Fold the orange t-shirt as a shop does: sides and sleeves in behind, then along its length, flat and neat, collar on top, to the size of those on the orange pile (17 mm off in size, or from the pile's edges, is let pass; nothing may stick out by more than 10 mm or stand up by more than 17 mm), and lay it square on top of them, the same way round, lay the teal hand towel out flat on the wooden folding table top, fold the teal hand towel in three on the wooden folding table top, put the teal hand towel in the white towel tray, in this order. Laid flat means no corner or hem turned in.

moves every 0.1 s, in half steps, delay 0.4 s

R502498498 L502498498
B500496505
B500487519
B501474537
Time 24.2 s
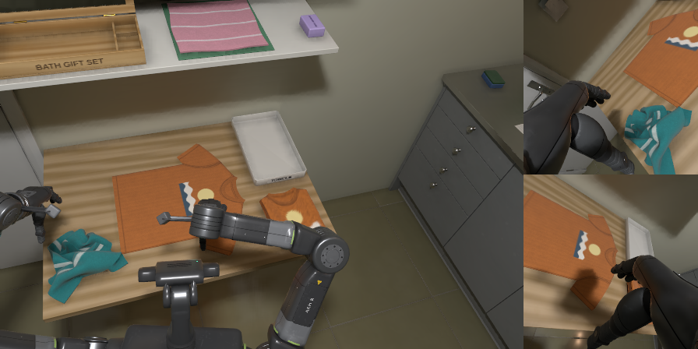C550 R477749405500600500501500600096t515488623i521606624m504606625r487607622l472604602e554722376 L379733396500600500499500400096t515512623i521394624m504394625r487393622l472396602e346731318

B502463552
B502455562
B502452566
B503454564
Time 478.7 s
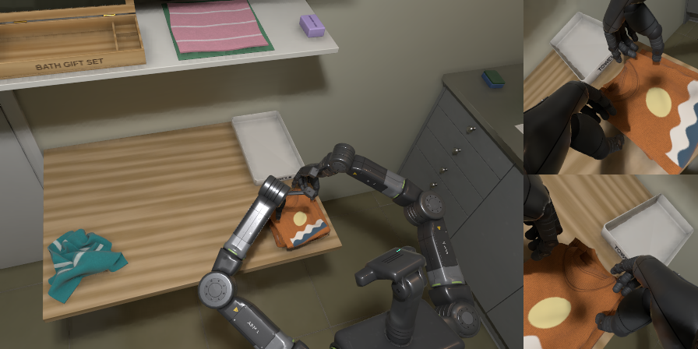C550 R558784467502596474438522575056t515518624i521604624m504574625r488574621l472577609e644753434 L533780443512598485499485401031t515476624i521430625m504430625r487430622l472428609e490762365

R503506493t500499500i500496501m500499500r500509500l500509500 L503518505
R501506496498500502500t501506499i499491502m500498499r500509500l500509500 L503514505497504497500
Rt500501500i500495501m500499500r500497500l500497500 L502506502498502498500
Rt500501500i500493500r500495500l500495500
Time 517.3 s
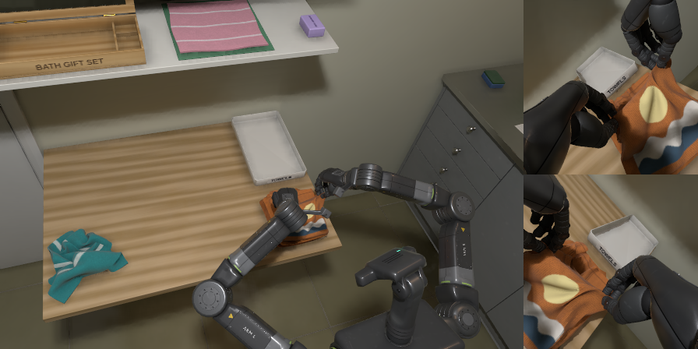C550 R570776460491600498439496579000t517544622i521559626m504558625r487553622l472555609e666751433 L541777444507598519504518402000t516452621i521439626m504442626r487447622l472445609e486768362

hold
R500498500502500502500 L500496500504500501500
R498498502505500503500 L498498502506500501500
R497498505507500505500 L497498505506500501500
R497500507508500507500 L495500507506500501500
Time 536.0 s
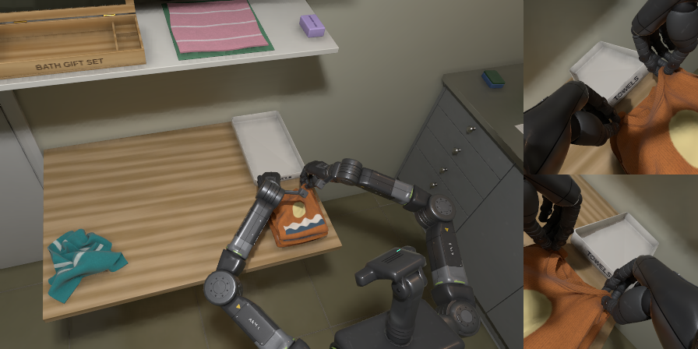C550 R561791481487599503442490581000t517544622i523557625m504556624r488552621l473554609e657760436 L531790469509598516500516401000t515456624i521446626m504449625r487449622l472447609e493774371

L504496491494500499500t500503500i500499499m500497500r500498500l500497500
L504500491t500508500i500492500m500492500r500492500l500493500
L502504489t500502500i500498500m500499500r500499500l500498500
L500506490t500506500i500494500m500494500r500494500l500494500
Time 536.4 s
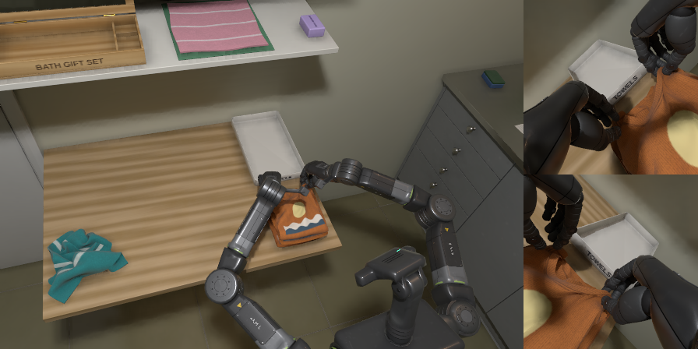C550 R561791481487599503442490581000t517544622i523557625m504556624r488552621l473554609e657760436 L531789468508599513500513401006t515464625i521442626m504443625r487442622l472440609e493773372

L500506492t500507500i500493500m500493500r500493500l500493500
hold
hold
L502498498
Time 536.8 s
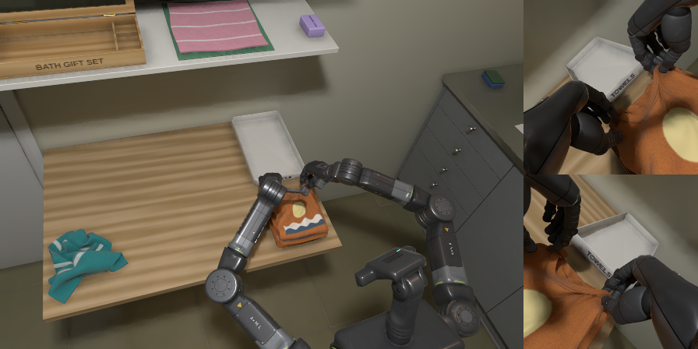C550 R561791481487599503442490581000t517544622i523557625m504556624r488552621l473554609e657760436 L532789467509599511500511401018t515469625i521437625m504437625r487436622l472434609e494773372

hold
Lt500499500i499501500m500501500r500501500l500501500
L500500498
L500502498i500501500
L500504498
L502502498t500501500l500499500
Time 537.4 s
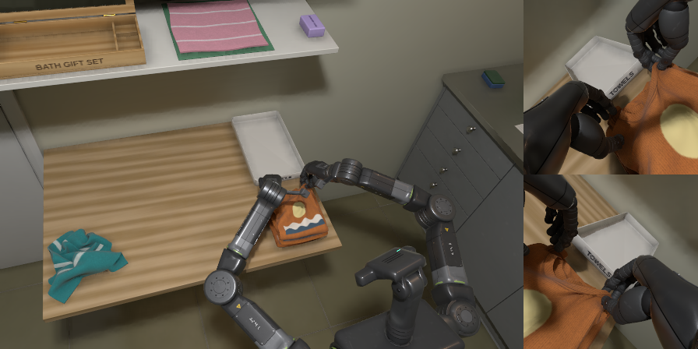C550 R561791481487599503442490581000t517544622i523557625m504556624r488552621l473554609e657760436 L532790466509599511500511401032t515476625i521429626m504430625r487429622l472428609e493773371

L502502498
L502504498
L502504498
L502504498m500499500r500499500
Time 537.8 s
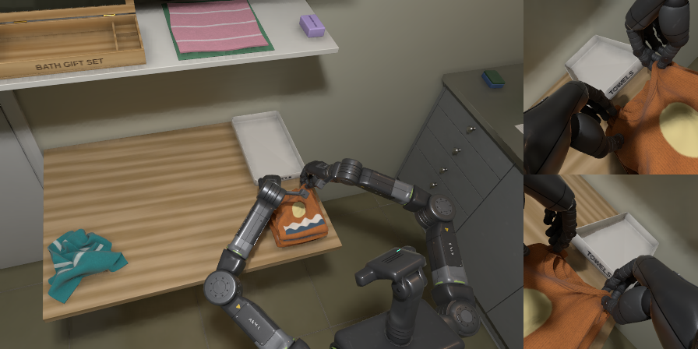C550 R561791481487599503442490581000t517544622i523557625m504556624r488552621l473554609e657760436 L531791466509599511500511401030t515475625i521430626m504430625r487430622l472428609e493774371

L502504498i500499500
L500504498
L500504498t501501500
L500504498t501502500
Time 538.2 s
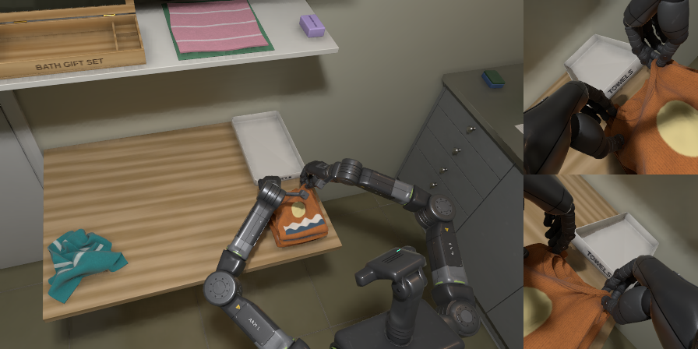C550 R561791481487599503442490581000t517544622i523557625m504556624r488552621l473554609e657760436 L532792466509599511500511401030t515476625i521430626m504430625r487430622l472428609e492774371

L502504498
Lt500502500
hold
hold
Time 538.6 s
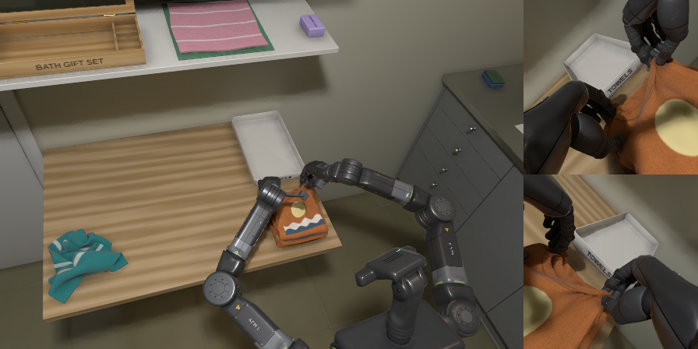C550 R561791481487599503442490581000t517544622i523557625m504556624r488552621l473554609e657760436 L531793466509599511500511401031t515476624i521430626m504430625r487429622l472428609e492775371

L502502502502502502500t500501500i500501500r500503500l500503500
Lt500493499i500505499m500502499r500506500l500506500
L503504503504500501500t501482496i499510498m500505499
L501504504t502472491i499514496m501508498
L501502504504500501500t503474490i499514496m501508498r500503500l501503500
L503498503504500499500t502483493i500510497m500507498r500504500l501504500
L502496502504500499500t501490496i500509497m500505499r500504500l500504500
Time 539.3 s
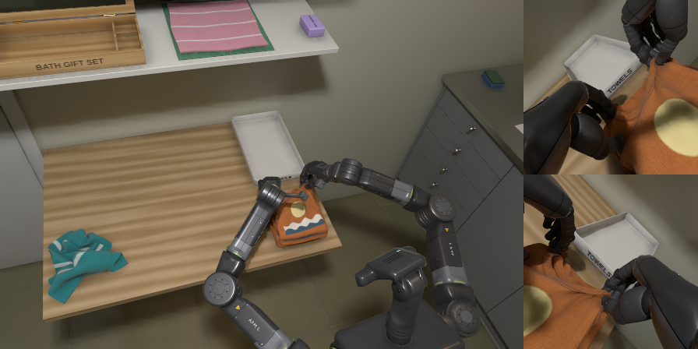C550 R561791481487599503442490581000t517544622i523557625m504556624r488552621l473554609e657760436 L532793466509599512499512401030t515476624i521431625m504430625r487432622l472431609e492775371

L502498502504500499500t501489496i500510497m500505499r500504500l500503500
L500498502504500501500t501490496i500511497m500505499r500504500l500503500
L500498502t501489496i499512497m500505499l500503500
L500498502504500501500m500506498r500503500l500503500
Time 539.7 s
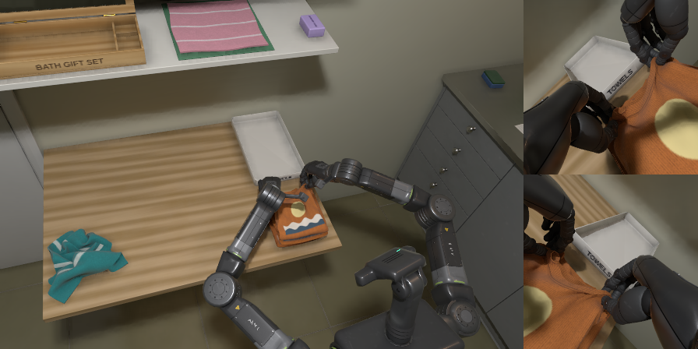C550 R561791481487599503442490581000t517544622i523557625m504556624r488552621l473554609e657760436 L532794467508599514499514401000t517454618i520441623m504438623r487437622l473435609e492776370

L502498502i499512496m500505499r500503500l500503500
Lm500505499
L502498500t501488495i500513496l500502500
L502498500502500500500m501506498r500501500
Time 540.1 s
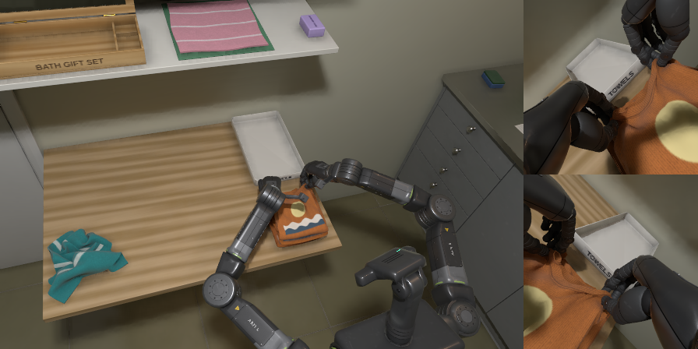C550 R561791481487599503442490581000t517544622i523557625m504556624r488552621l473554609e657760436 L532794468508598516499516401000t517454619i521441624m504441624r487442622l472440609e492777370

Lt501485493i500515494m501507497r500502500l500501500
L502498500t501484493l500502500
Li499514495
Lt501482492i498516494m500507497
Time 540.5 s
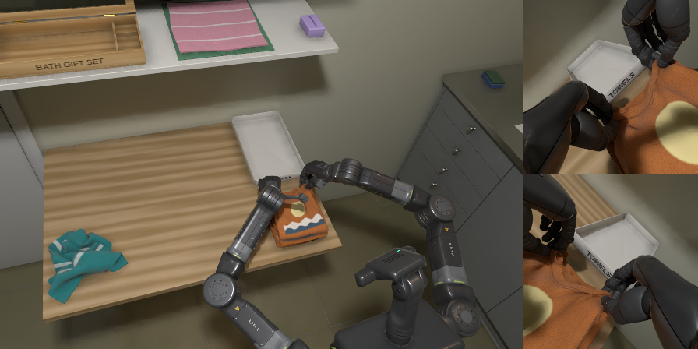C550 R561791481487599503442490581000t517544622i523557625m504556624r488552621l473554609e657760436 L532794469508598517499517402000t517455620i521441625m504442625r487445622l472443609e492777370

Lt501481491r500501500
Li499518493m500508497l500501500
Lt502481490r500502500
hold
Lt502480490i500519492m501508496l500501500
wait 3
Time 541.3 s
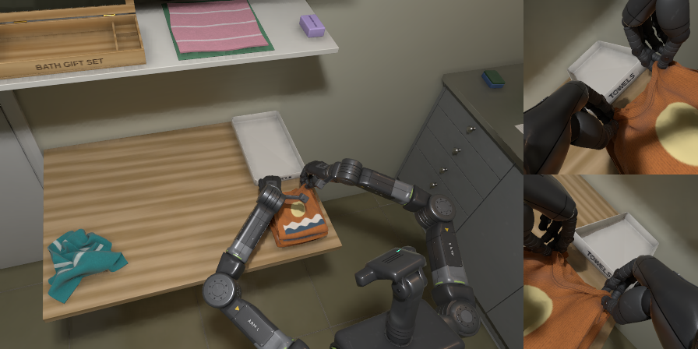C550 R561791481487599503442490581000t517544622i523557625m504556624r488552621l473554609e657760436 L532794469508598518499518402000t516454621i520441626m504443625r487447622l472446609e492777370

hold
R502494498 L502494500
R500490498 L500490498
R499486496 L500484498
R499486496 L497482497
R499484496 L498478498
R499482496 L498478498
R501482496502500502500 L499476496
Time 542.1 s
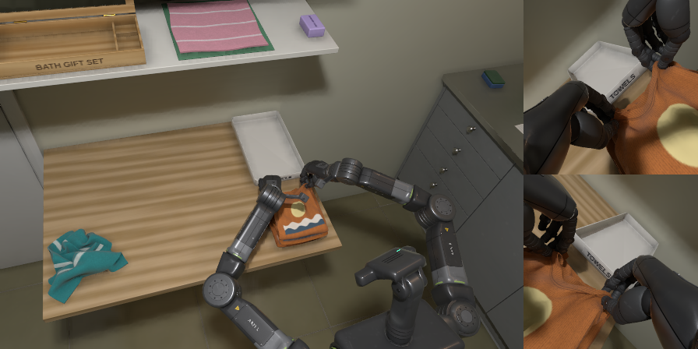C550 R561790481487599503442490581000t517544622i523557625m504556624r488552621l473554609e656760436 L532793469508598518499518402000t517454621i521441626m505443625r487449622l472447609e492777370

R501482496505498503500 L497476497500498500500
R501482494505498503500 L497476497500496500500
R499480494505498503500 L497476497
R499482494505500503500 L497476495500498502500
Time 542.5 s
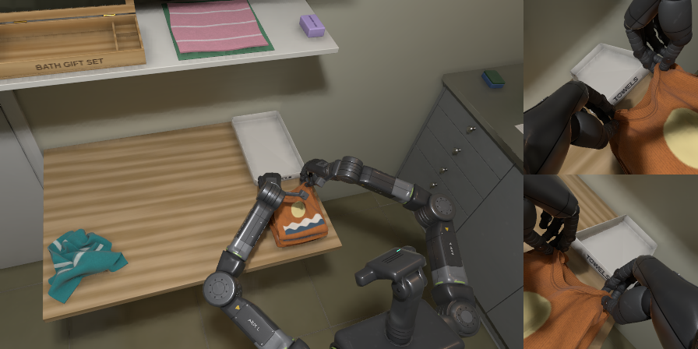C550 R561787480487599503442490581000t517544622i523557625m504556624r488552621l473554609e656759436 L531790469508598518499518402000t517454621i522441626m505444625r487449622l472447609e492775371

R501482494505500503500 L497476495498498502500
R501484494 L497480495498496502500
R501484494504498501500 L499480496
R501488494 L497484497
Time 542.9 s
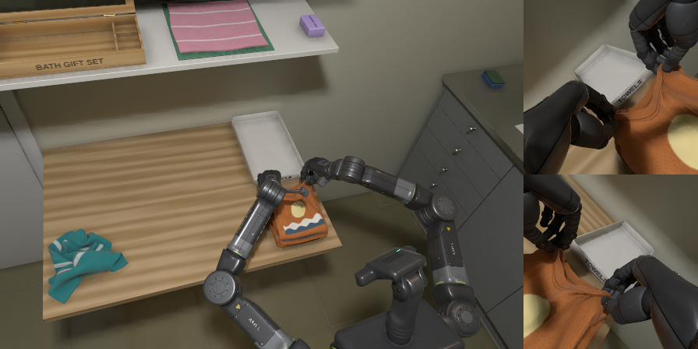C550 R560784480485599506441486580000t517544622i523557625m504556624r488552621l473554609e657758436 L530785468508598518501518402000t517454621i522441626m505444625r487449622l472447609e493773371

R501488494502500502500 L497486497500498500500
hold
L500494498
Le500494500
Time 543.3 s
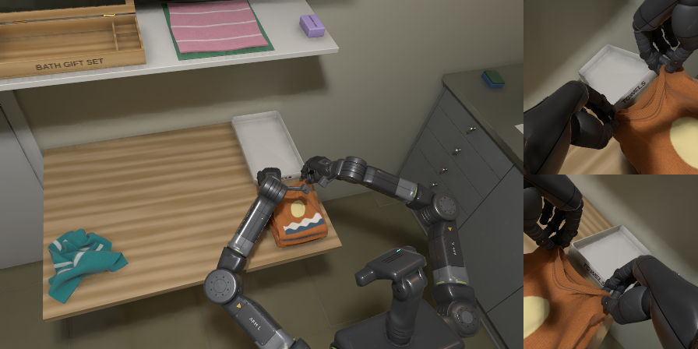C550 R560781479484598508441484579000t517544622i523557625m504556624r488552621l473554609e657757436 L530782468507598518503518402000t517454621i522441626m505444625r487449622l472447609e493771371

hold
hold
hold
hold
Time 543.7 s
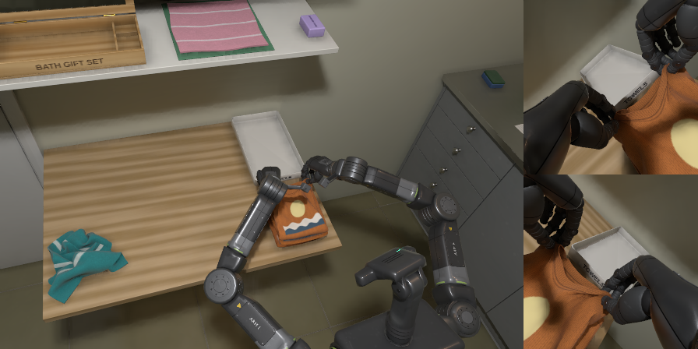C550 R560780478483598509441483579000t517544622i523557625m504556624r488552621l473554609e658756435 L529781468506598518503517402000t517454621i522441626m505444625r487449622l472447609e493770371

hold
R500500500502500502500 L500500500
R498504502 L500504502502500500500
R499508504502498502500 L499506506504500501500
R499508506505498503500 L499506506
R499510506 L497506507504500501500
